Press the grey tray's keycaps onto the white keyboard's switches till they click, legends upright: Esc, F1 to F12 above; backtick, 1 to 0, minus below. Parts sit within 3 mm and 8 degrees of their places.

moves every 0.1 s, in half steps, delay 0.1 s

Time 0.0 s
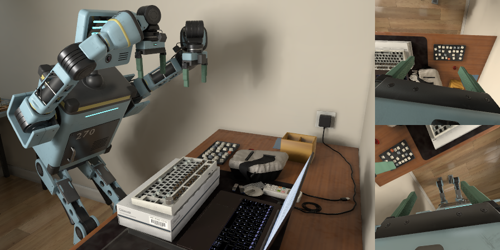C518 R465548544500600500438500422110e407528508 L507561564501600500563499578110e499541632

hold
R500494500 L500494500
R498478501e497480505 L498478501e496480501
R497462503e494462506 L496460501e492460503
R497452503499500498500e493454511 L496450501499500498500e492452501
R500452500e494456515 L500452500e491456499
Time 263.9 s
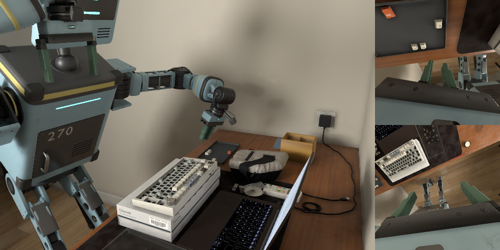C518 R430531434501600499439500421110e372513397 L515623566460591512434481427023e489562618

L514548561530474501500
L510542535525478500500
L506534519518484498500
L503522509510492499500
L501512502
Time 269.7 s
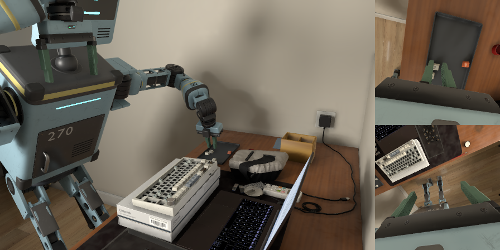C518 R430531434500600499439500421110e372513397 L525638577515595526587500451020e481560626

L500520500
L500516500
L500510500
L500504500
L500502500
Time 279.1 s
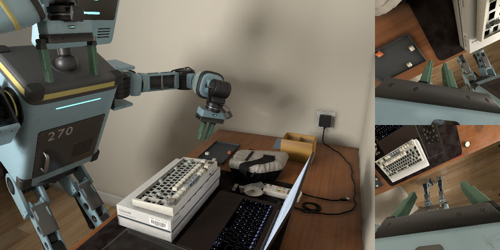C518 R430531434501600499439500421110e372513397 L513616547468595504418474448023e492562614

L508558611536456507500
L506560589535458505500
L504556562535462503500
L501546535530470502500
L502536518522478501500
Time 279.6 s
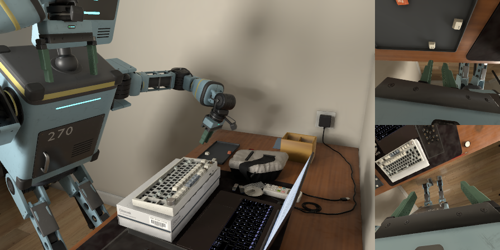C518 R430531434501600499439500421110e372513397 L514630570459589518445491417023e489563618

L502524506511488501500
L501514502504496499500
L500508500
L500504500500500500500
hold
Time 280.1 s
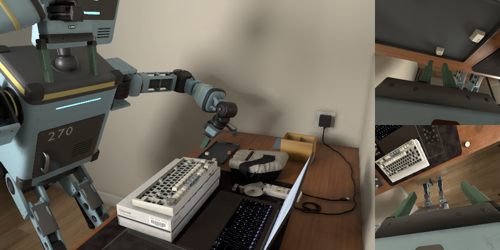C518 R430531434500600499439500421110e372513398 L515636572456587523454500411023e490565616

hold
hold
L500500500500500500477
hold
hold
hold
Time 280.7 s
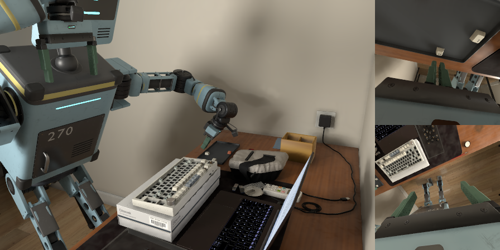C518 R430531434500600499439500421110e372513398 L515636572456587523454500411000e490565616

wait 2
L502502499
L502504499499500498500
L502510499499498498500
L502514499
L500514500
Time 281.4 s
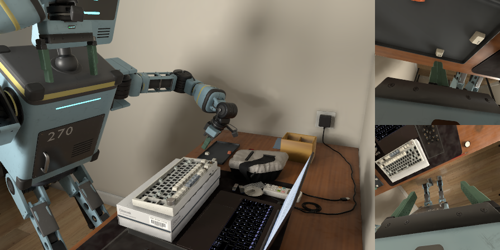C518 R430531434500600499439500421110e372513398 L515637572456587522455500411000e490566616

L500514500e503496497
L500512500
L502508499
hold
hold
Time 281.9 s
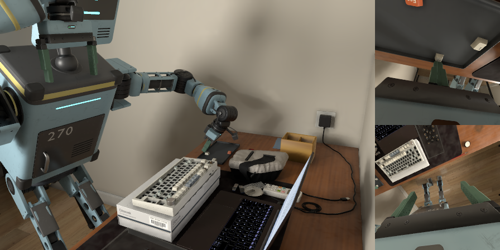C518 R430531434500600499439500421110e372512397 L515640572456587522455500411000e491566615

L502500499
L505500496
L509500495
L511500494
L509500495
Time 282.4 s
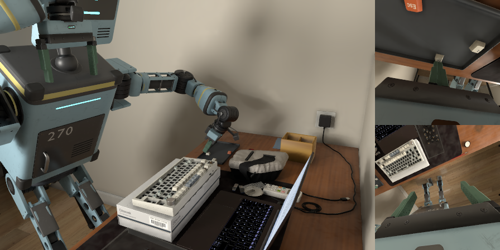C518 R430531434500600499439500421110e372512397 L517640571456587522455500411000e492566614

hold
hold
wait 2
L501492502
L501484502
L500486500
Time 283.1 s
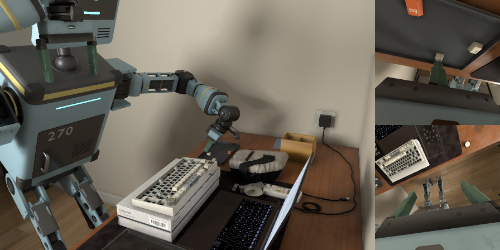C518 R430531434500600499439500421110e372512397 L517639571456587522455500411000e492566613

L499492498503496497500
L504492501513474481500
L509490501524450465520
L511490503528438457500
L513492500527434455500
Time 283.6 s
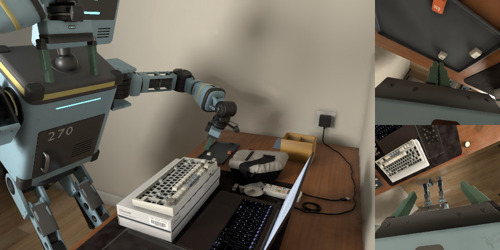C518 R430531434500600499439500421110e372512397 L519636571467592523480517403010e490564616

L515496499522432453500
L513498500518432454500
L509500501512430454500
L506504500509430453500
L505506503505430452500
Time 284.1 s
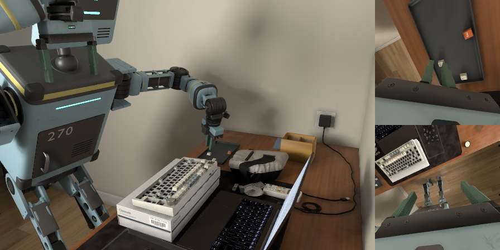C518 R430531434500600499439500421110e372512397 L522636571493597525551525418020e487562620

L503508501501434453500
L501506502500446462500
L498506501499460473500
L500504500499478485500
hold
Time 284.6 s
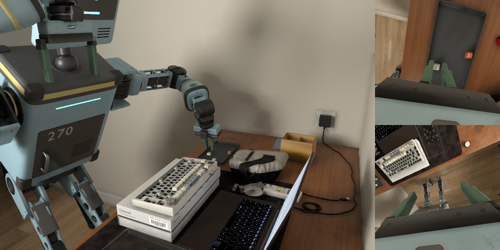C518 R430531434500600499439500421110e372512397 L522637571514595527589500454020e484562623

hold
L498502501
hold
hold
hold
L502510499
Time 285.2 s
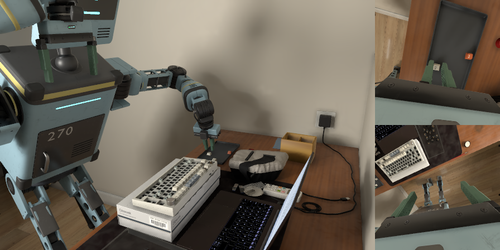C518 R430531434500600499439500421110e372512397 L522638571514595527589500455020e484562623

L501518497
L499520498
L500514500
L502508499
L500506500
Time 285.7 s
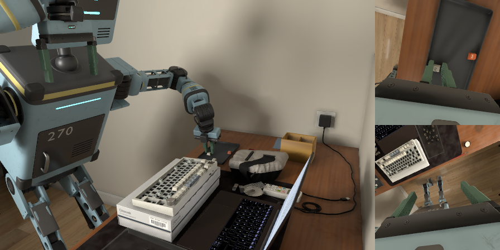C518 R430531434500600499439500421110e372512397 L522641571514595527589500455020e485563622

hold
hold
L500500500501500502497
L500500500501500502496
hold
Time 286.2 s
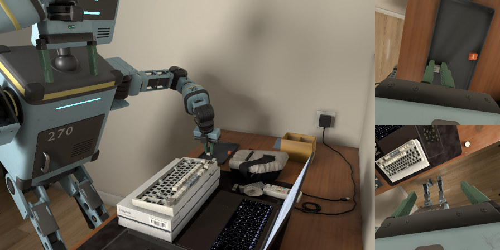C518 R430531434500600499439500421110e372512397 L522642571513595528589501455017e485563622

L500500500502500499497
hold
L500500500
hold
hold
L499490498
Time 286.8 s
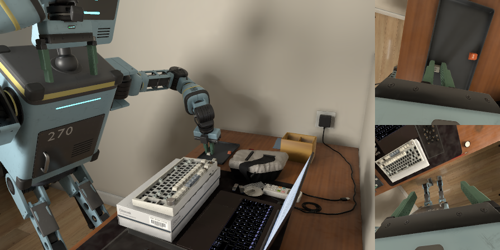C518 R430531434500600499439500421110e372512397 L522642571513595528589501455016e485563622

L501478496498504501500
L502464487498520507500
L501454477496540514500
L499446454494560521500
L497442435495574523500
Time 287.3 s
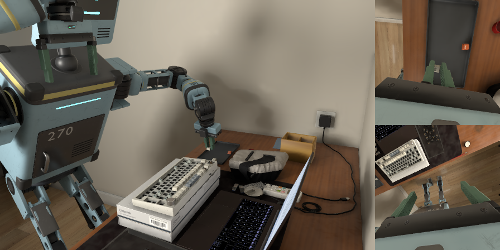C518 R430531434500600499439500421110e372512397 L522633567512596524577506437016e484562623

L497444421492582522500e528500472
L493452416492582520500e533494466
L494458411491582518500e536500456
L493462410491584516500e538502449
L490468406488584515500e536500450
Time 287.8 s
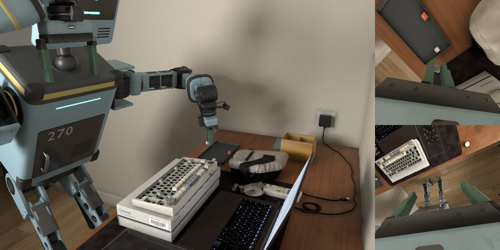C518 R430531434500600499439500421110e372512397 L520619542506599508502508400016e494562611

L489470405487582511500
L487472405487582506500
L487474405485584505500
L487478403484584503500
L485482404484582501500
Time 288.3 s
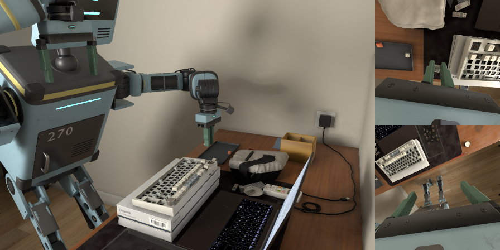C518 R430531434500600499439500421110e372513398 L517612519501600495436496423016e501562599

L483484405482582497500e522498440
L483488405482582496500
L483492406480582492500
L483500411480582490500
L485506425479578488500
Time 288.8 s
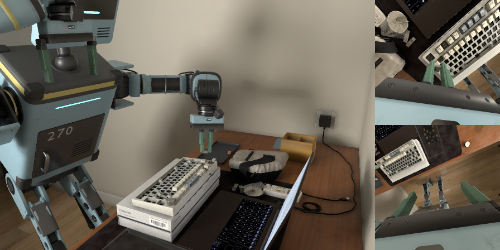C518 R430531434500600499439500421110e372512397 L512608493495598480401493492016e507563582

L489512442481572487500
L492516465484558489500
L494518481487544492500e500506500
L497514491492524494500
L499510496
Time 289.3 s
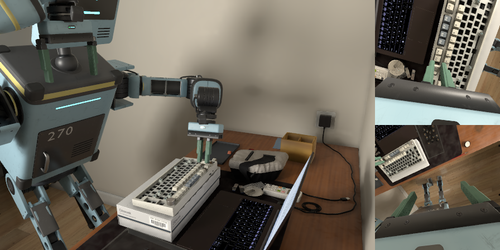C518 R430531434500600499439500421110e372512397 L509612481490595470411505545016e508567574

L499506498
L500504500500500500500
hold
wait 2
L499502498
L501506497
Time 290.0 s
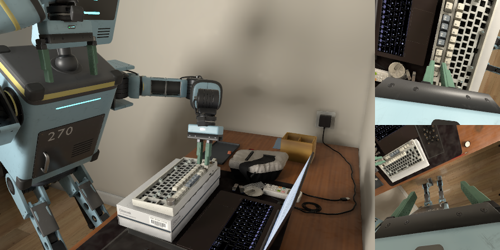C518 R430531434500600499439500421110e372513398 L509613481491595470412506546016e508567575

L501510497
L502512499
L500514500
L500514500
L500510500
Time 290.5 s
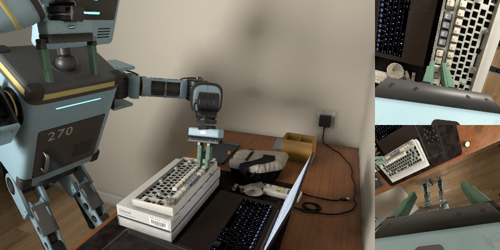C518 R430531434500600499439500421110e372513398 L510616480491595470412506546016e508568574

L502506499500500500503
hold
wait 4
L500498500
L499490503
L499482504
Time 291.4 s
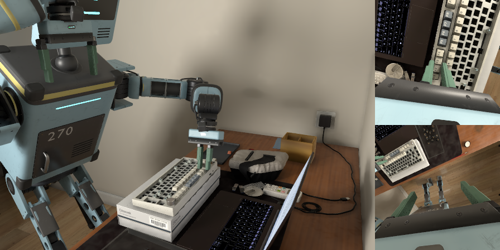C518 R430531434500600499439500421110e372513397 L510617480491595470412506546019e508569574

L501486502
L500494500
hold
hold
L500500500500500500481
hold
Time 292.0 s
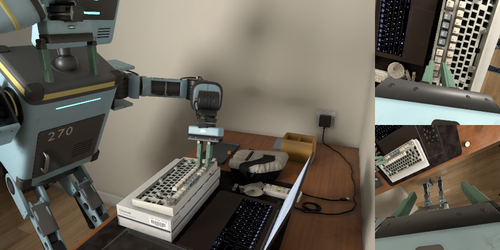C518 R430531434500600499439500421110e372513397 L510615481491595470412506546019e508568574

hold
hold
L500502500
L500508500
L500514500
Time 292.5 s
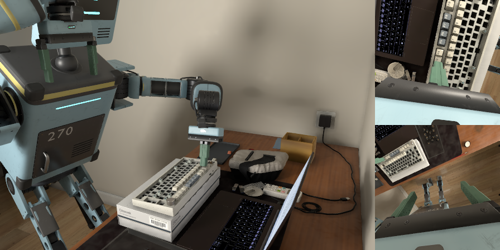C518 R430531434500600499439500421110e372513398 L510615481491595470412506546000e508568574

L500518500
L501520497
L501524497
L501530497
L501530497503500501500
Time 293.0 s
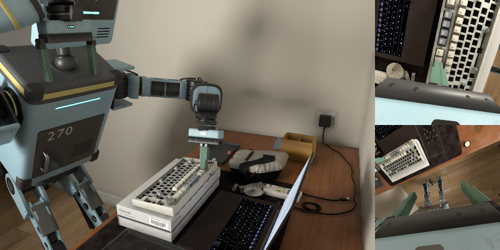C518 R429531434501600499439500421110e372512398 L510617481491595469412507546000e508569575

hold
hold
L499506498
L499484498
L500472500
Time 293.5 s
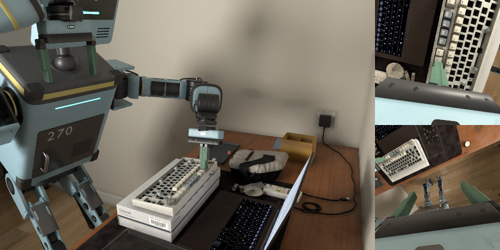C518 R429531434501600499439500421110e372513397 L510617481491595470412506546000e508569574

L502470506500496500500
L504474518506480504500
L508476531511460509520
L517480551516440511500
L521488569518428511500
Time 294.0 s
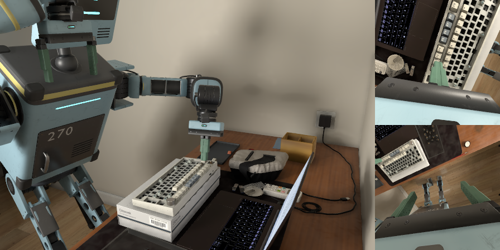C518 R430531434501600499439500421110e372512398 L511610484492596473405501532000e508566576

L522496577518422511500e491482547
L522502577518420509500
L522508577519418506500
L522514579518418504500
L521516582516418503500
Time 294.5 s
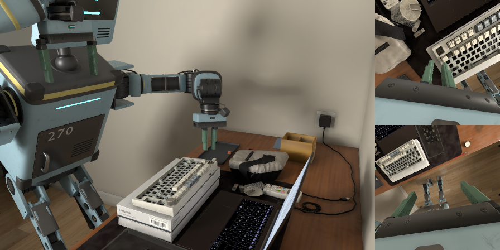C518 R430531434501600499439500421110e372512397 L517609504498599486409493460020e506562588

L521520582515418501500
L518524580514420497500
L518526578513418496500
L517528577512418492500e479496543
L515532577511418490500e479498537
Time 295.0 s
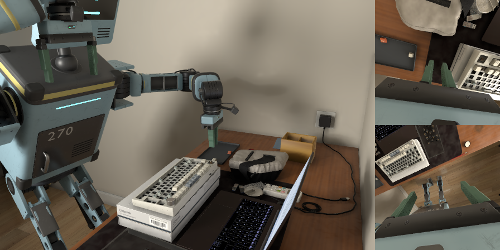C518 R430531434501600499439500421110e372512397 L523615526504600500463502407020e500563601

L513536576511418488500e477500539
L511540572510420486500
L509548564509420482500
L508552556506420481500
L504550543506422479500
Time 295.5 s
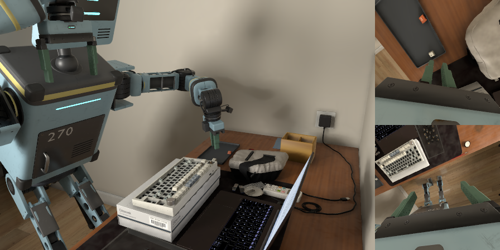C518 R430531434500600499439500421110e372513398 L526625546511598515539509408020e495563610

L501542529506428479500
L499532515504442482500
L498524507501458485500
L499516503501476491500
L499510503
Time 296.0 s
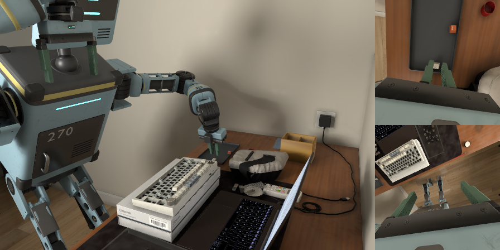C518 R430531434500600499439500421110e372513398 L527636553515595526584501446020e494566611

hold
L500502500
hold
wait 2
L502510499
L502518499499500498500
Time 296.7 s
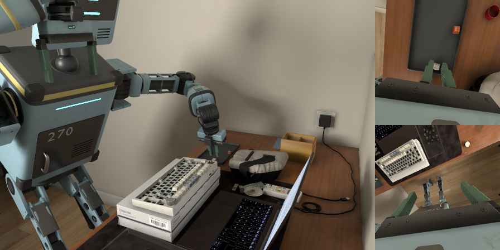C518 R430531434500600499439500421110e372513398 L526637553515595527586500449020e494567610

L502520499
L500516500
L500510500
L500506500
hold
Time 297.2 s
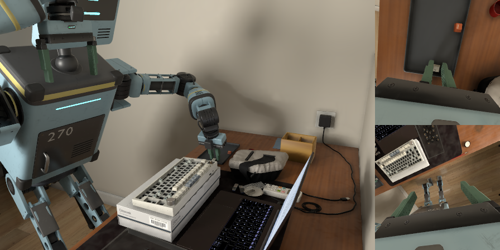C518 R430531434500600499439500421110e372513398 L527642553516595526586499450020e495568610

hold
L499500498500500500497
L500500500500500500496
hold
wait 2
L500500500500500500497
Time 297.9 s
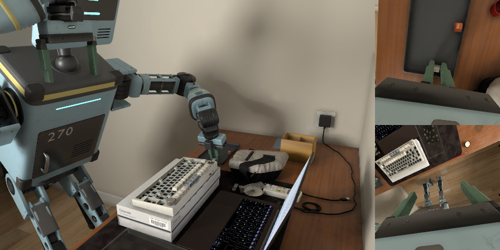C518 R430531434500600499439500421110e372513398 L527642553516595526586499449016e495568610

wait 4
L499492498
L499482498498504501500
L500472494498520507500
L500462487498540513500
L498452475498560520500e501480502
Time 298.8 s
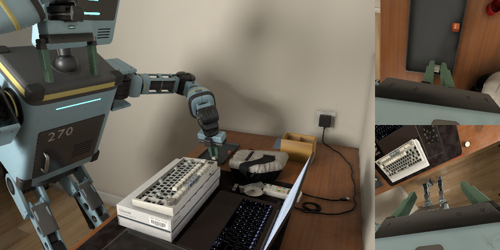C518 R430531434500600499439500421110e372513398 L527639553516596525583501444016e494567610

L494446464497572522500
L492446452495578523500
L490450446494582521500
L487456443493582517500
L483460438490582514500
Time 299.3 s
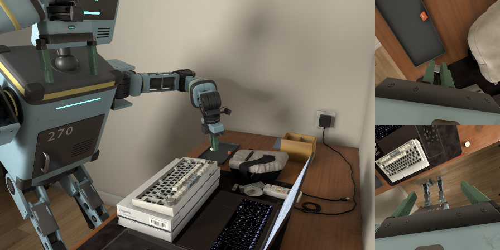C518 R430531434500600499439500421110e372513397 L525625542510599513529509405016e496564609

L482462434489582512500
L482466432491582509500e519490468
L482470432490582508500
L479472431487582506500
L477476430486582503500
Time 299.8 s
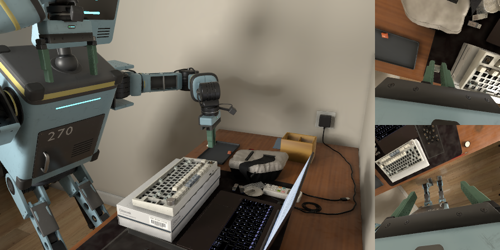C518 R430531434500600499439500421110e372512397 L520615524504600499453501412016e500562601

L477478430485582501500
L477482430485582499500
L477486430482582497500e514498461
L475492430481580494500e512498466
L473498433480580492500
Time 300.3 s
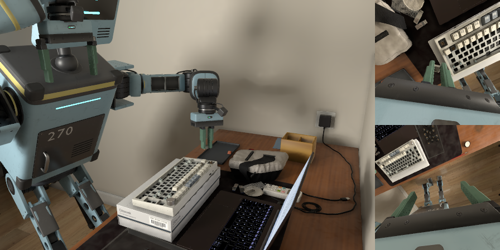C518 R430531434500600499439500421110e372513397 L513609505497599484405492470016e505562590

L478508446482576489500
L483516461481570487500
L489518479484558489500
L492518490489544491500
L497512497492524496500
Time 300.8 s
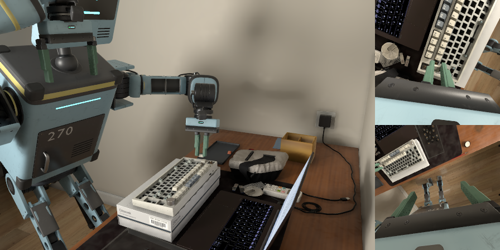C518 R430531434500600499439500421110e372512397 L508611493492596472407503537016e506565585

L499508498
L502504499
L500504500
hold
hold
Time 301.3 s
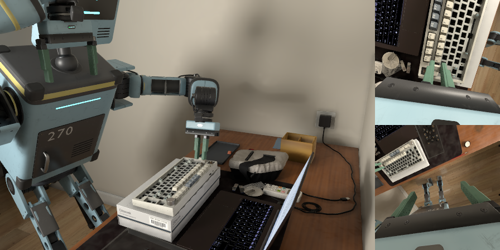C518 R430531434500600499439500421110e372512397 L507614492490595470412506546016e506567586

hold
L499504498
L499506498501498497500
L499510498
L499514498500500500500
L502514499
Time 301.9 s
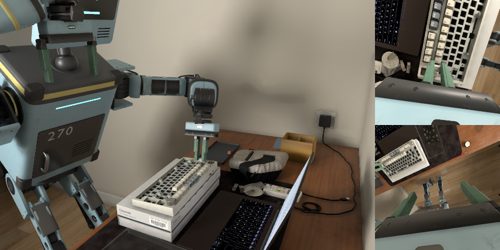C518 R430531434500600499439500421110e372512397 L507615492492595470411507546016e506567585

L502512499
L500508500
L500506500500500500503
hold
L500502500
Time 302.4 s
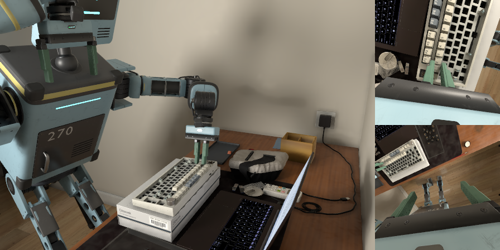C518 R430531434500600499439500421110e372512397 L507618491491595470411506546019e506569585

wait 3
L500498500
L501490502
L501482502
L501486502
hold
